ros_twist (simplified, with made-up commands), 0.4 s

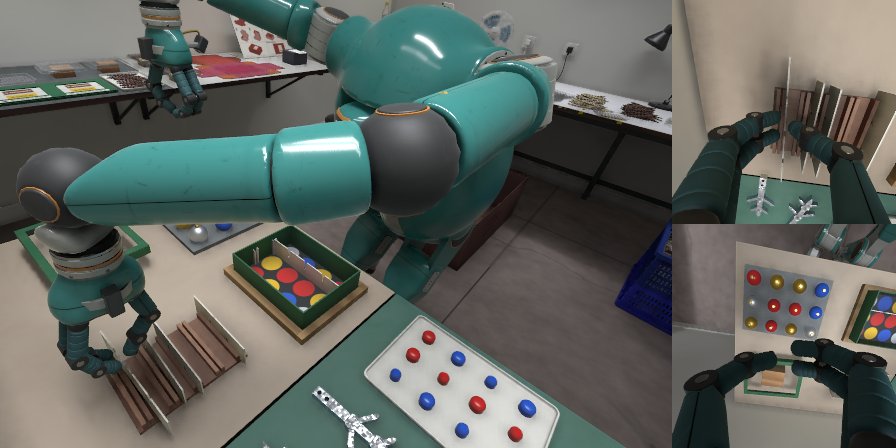R 445 -193 239, 0 0 -100, -41 91 0, 13, tips 0 -15 130, 12 15 130, -12 15 130. L 639 150 67, 7 1 -100, -97 -25 -7, 8, tips 0 13 145, 12 -12 146, -12 -12 146. Base. Camera 601 502 478, -52 -63 -58, -81 58 10

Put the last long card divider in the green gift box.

right_twist: {linear: {x: 0.000, y: 0.000, z: 0.000}, angular: {x: 0.00, y: 0.00, z: 0.00}}
right_gripper: {position: 0.013}
right_thumb: {thumb_x: 0.000, thumb_y: 0.000, thumb_z: 0.000}
right_index: {index_x: 0.000, index_y: 0.000, index_z: 0.000}
right_middle: {middle_x: 0.000, middle_y: 0.000, middle_z: 0.000}
left_twist: {linear: {x: 0.000, y: 0.000, z: -0.043}, angular: {x: 0.00, y: 0.00, z: 0.00}}
left_gripper: {position: 0.008}
left_thumb: {thumb_x: 0.000, thumb_y: 0.000, thumb_z: 0.000}
left_index: {index_x: 0.000, index_y: 0.000, index_z: 0.000}
left_middle: {middle_x: 0.000, middle_y: 0.000, middle_z: 0.000}
cmd_vel: {linear: {x: 0.000, y: 0.000}, angular: {z: 0.000}}
